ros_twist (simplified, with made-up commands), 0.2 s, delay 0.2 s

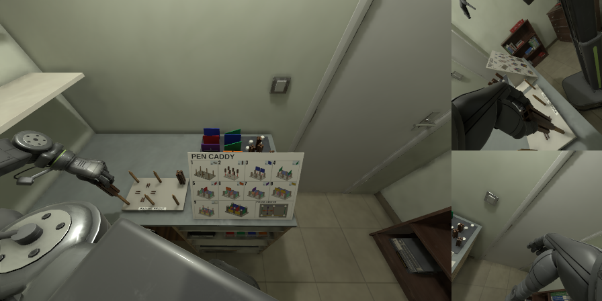R 526 -264 563, 0 0 -100, 100 0 0, 81, tips 13 -10 103, 18 89 104, 3 90 105, -11 90 102, -24 88 86. L 197 528 204, -1 0 -100, -40 92 0, 19, tips 12 -22 104, 20 -53 106, 5 -54 105, -8 -35 47, -18 -35 43. Base. Head 23 49. Camera 124 32 678, 61 26 -75, 39 -92 0

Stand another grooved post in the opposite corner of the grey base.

right_twist: {linear: {x: 0.000, y: 0.000, z: 0.000}, angular: {x: 0.00, y: 0.00, z: 0.00}}
right_gripper: {position: 0.081}
right_thumb: {thumb_x: 0.000, thumb_y: 0.000, thumb_z: 0.000}
right_index: {index_x: 0.000, index_y: 0.000, index_z: 0.000}
right_middle: {middle_x: 0.000, middle_y: 0.000, middle_z: 0.000}
right_ring: {ring_x: 0.000, ring_y: 0.000, ring_z: 0.000}
right_little: {little_x: 0.000, little_y: 0.000, little_z: 0.000}
left_twist: {linear: {x: -0.001, y: -0.003, z: -0.044}, angular: {x: 0.00, y: 0.00, z: 0.00}}
left_gripper: {position: 0.004}
left_thumb: {thumb_x: 0.000, thumb_y: 0.000, thumb_z: 0.000}
left_index: {index_x: 0.000, index_y: 0.000, index_z: 0.000}
left_middle: {middle_x: 0.000, middle_y: 0.000, middle_z: 0.000}
left_ring: {ring_x: 0.000, ring_y: 0.000, ring_z: 0.000}
left_little: {little_x: 0.000, little_y: 0.000, little_z: 0.000}
cmd_vel: {linear: {x: 0.000, y: 0.000}, angular: {z: 0.00}}
head: {pan: 0.00, tilt: 0.00}
